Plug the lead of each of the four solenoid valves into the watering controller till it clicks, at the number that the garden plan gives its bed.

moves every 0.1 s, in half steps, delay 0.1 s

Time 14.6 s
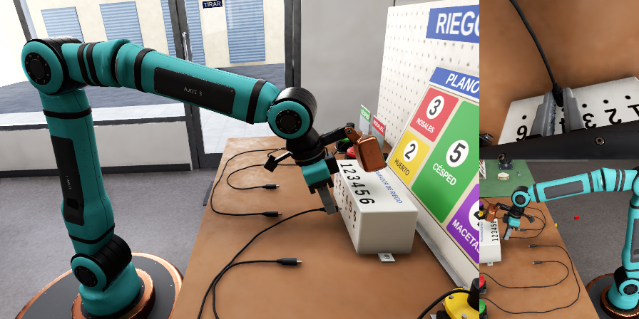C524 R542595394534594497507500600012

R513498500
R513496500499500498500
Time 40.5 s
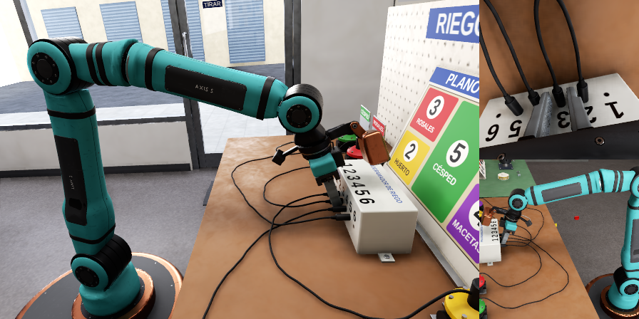C524 R548595401534594498507500600022

hold
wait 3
R490480503
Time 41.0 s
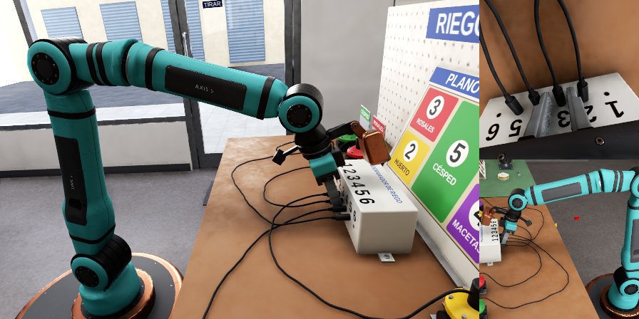C524 R548595401534594498507500600022

R482460504
R469432501
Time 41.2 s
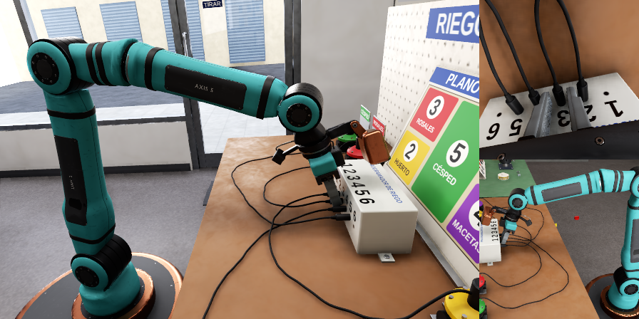C524 R547594401534594498507500600022

R458416501
R446406500
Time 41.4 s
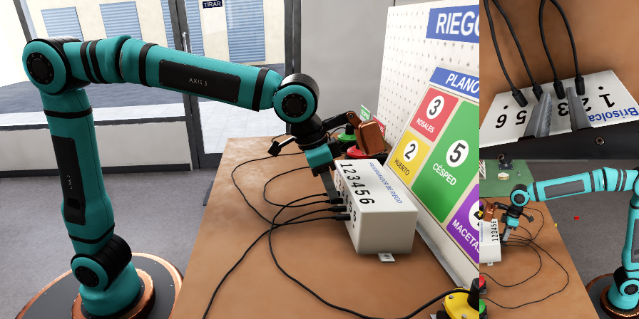C524 R544588401534594498507500600022

R439406500500500500540
R437418499500500500540
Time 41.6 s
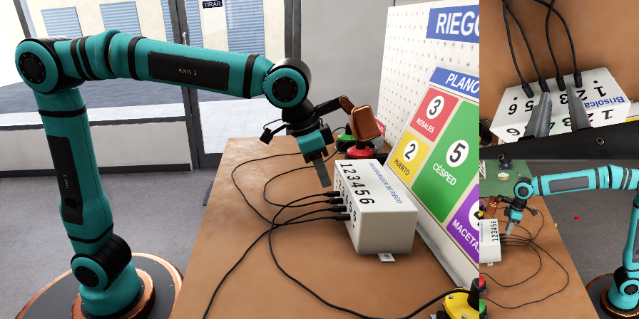C524 R540580401534594498507500600026

R443434499500500500540
R455454497500500500540
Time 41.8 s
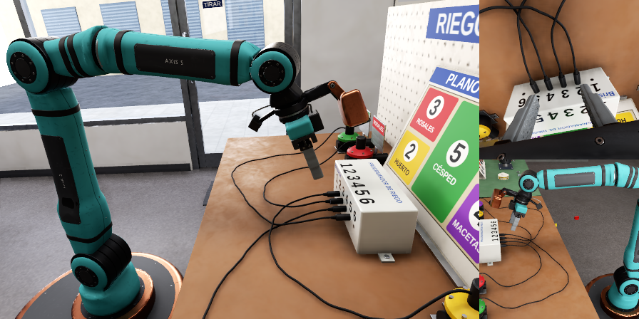C524 R534573401534594498507500600063

R468468500500500500540
R481482500500500500522
